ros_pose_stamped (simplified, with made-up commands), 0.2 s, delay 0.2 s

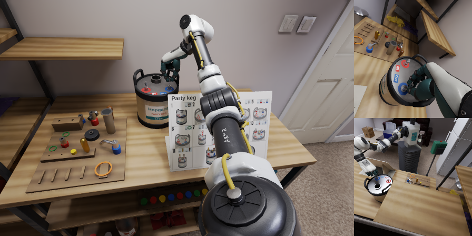R 468 -639 245, 0 0 -100, 92 38 0, 2, tips 15 37 124, 24 55 126, 6 54 125, -10 41 61, -21 40 55. Base. Head -56 38. Camera 82 -78 609, 38 -65 -65, -83 -56 7
pose: {position: {x: 0.4680, y: -0.6394, z: 0.2447}, orientation: {x: -0.556, y: -0.831, z: -0.002, w: 0.001}}
gripper: {position: 0.0023}
thumb: {thumb_x: 0.0155, thumb_y: 0.0370, thumb_z: 0.1243}
index: {index_x: 0.0239, index_y: 0.0548, index_z: 0.1257}
middle: {middle_x: 0.0065, middle_y: 0.0540, middle_z: 0.1250}
ring: {ring_x: -0.0095, ring_y: 0.0408, ring_z: 0.0611}
little: {little_x: -0.0215, little_y: 0.0400, little_z: 0.0547}
base: {forward: 0.0000, left: 0.0000, turn_left: 0.000}
head: {pan: -0.979, tilt: 0.663}

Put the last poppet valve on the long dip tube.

pose: {position: {x: 0.4668, y: -0.6386, z: 0.2437}, orientation: {x: -0.555, y: -0.832, z: -0.002, w: 0.001}}
gripper: {position: 0.0000}
thumb: {thumb_x: 0.0169, thumb_y: 0.0413, thumb_z: 0.1232}
index: {index_x: 0.0229, index_y: 0.0510, index_z: 0.1245}
middle: {middle_x: 0.0064, middle_y: 0.0526, middle_z: 0.1240}
ring: {ring_x: -0.0097, ring_y: 0.0404, ring_z: 0.0619}
little: {little_x: -0.0213, little_y: 0.0400, little_z: 0.0546}
base: {forward: 0.0001, left: -0.0002, turn_left: 0.000}
